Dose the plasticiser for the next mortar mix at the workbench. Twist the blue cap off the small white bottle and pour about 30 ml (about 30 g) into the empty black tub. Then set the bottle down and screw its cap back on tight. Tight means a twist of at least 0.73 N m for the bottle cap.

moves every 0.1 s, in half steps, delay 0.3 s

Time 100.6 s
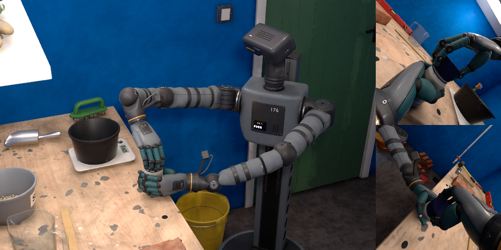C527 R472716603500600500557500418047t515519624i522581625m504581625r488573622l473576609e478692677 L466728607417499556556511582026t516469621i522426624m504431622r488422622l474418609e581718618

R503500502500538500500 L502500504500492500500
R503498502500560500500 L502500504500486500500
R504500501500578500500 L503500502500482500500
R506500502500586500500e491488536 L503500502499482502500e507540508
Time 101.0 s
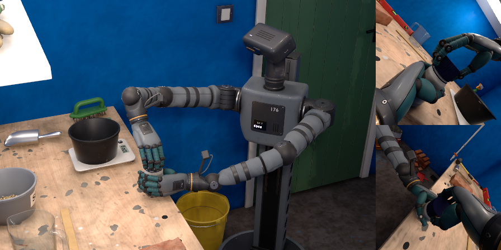C527 R472716603500600500548500412047t515519624i522581625m504581625r488573622l473576609e477693679 L466728607416499555554511583026t517469621i521426624m504431622r488422622l474419609e581717618

R504500501500588500500 L503498502499482502500
R504500501498592499500 L503498502499482502500
R503500500498594499500 L503498502497480500500
R504498498500594500500 L502498501498480499500
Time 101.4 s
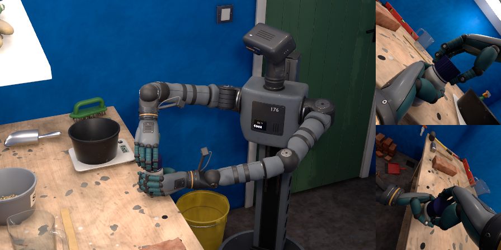C527 R472716603499600500499500400047t515519624i522581625m504581625r488573622l473576609e474692688 L465728607411499546545511588026t517469621i521426624m504431622r488422622l474419609e583724618

R502500497500592500500e528472449 L502500501500480500500e490502507
R501500498500582500500 L502500501499482502500
R499498502500572500500t513548479i497470492 L503500500499484502500
R499498502500558500500t519548479r500492498 L504500498499486502500
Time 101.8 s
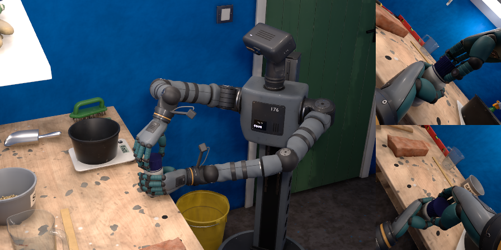C527 R473717603500600500429500430047t512519624i523581625m504581625r488573622l473576609e476688685 L464728606405499531531511594026t517469621i521426624m504431622r488422622l474419609e583724618

R500498503500544500500t524548479i496473493 L505500496500488500500
R502498504500528500500t527549479
hold
Rt529550478 L505500496499492504500
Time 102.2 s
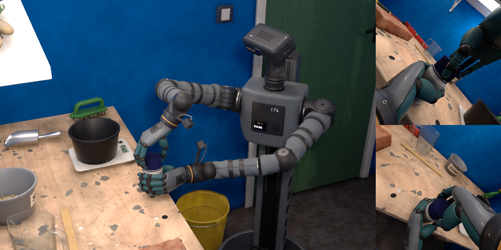C527 R473717602500600499405499469045t500519622i523577625m506581625r488574622l473576609e482684676 L464728606403500524523511597026t517470621i521426624m504431622r488422622l474419609e581724619

Lt501473490i499515498l501500500
hold
hold
hold
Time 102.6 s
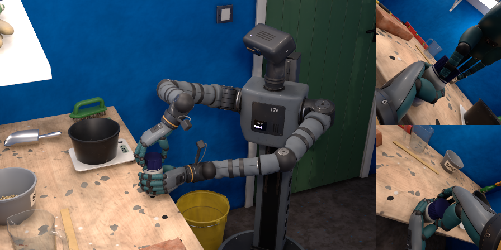C527 R473717602499600499403499475045t501519623i523577625m506581625r487573621l473576609e483684674 L464728606403500523523511597026t517470621i521427624m504431622r488422622l474419609e581724619

R500498500 Ll500502500
R499496502
Rt527550477i496473493m497481495
Ll500499500
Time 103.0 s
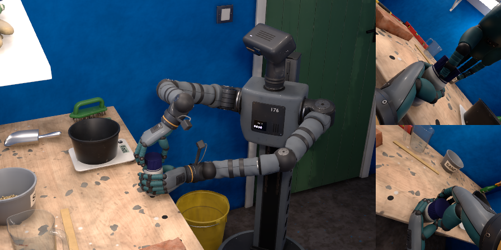C527 R473717602500600499403499475045t502519623i523577625m506581625r487573621l473576609e483684674 L464728606403500524523511597026t517470621i521427624m504431622r488422622l474419609e581724619

hold
hold
R502496501503502500500t516528494i498486497m500491498r500497499 Lt500486496i500508499
R502496501503498500500t500501500i501500500m501500500r500501500 Lt501500500i500501500l500501500
